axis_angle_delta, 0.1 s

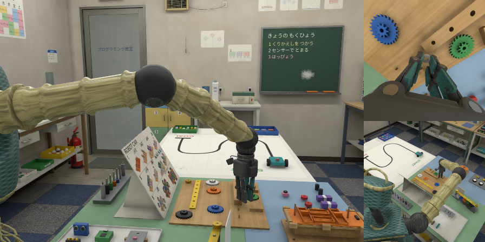R 852 -572 798, 1 0 -100, 98 -20 1, 16. Base. Camera -64 -1298 1309, 63 76 -18, 77 -64 -1

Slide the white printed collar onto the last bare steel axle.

position: -0.9 2.3 4.1; rotation: -0.03 0.06 -1.00 5.2; gripper: 0.0
base: 0.0 0.0 0.0
